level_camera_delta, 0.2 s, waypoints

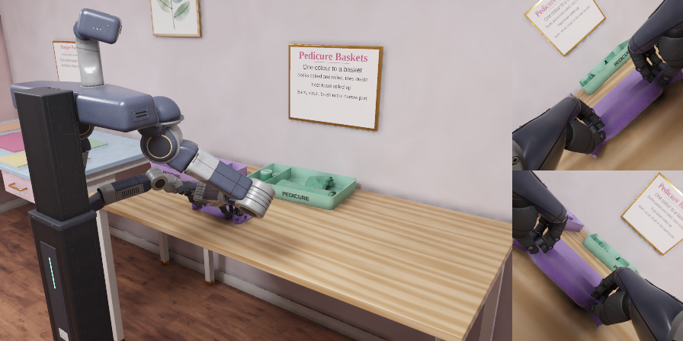R -109 721 1609, 19 94 30, 43 -35 83, 2, tips 17 39 124, 21 56 126, 4 55 125, -13 51 122, -27 51 109. L -235 721 1708, 25 93 26, -70 36 -62, 0, tips 16 -40 124, 21 -56 126, 4 -54 125, -13 -49 122, -28 -50 109. Base. Camera 751, -1 32 95, 100 2 0

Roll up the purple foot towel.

R503495501494500504498t501520491i499485494m501494497r500498500l500500500 L500496502494500505500t502480492i499514494m501506497r500501500l500501500 B500500500
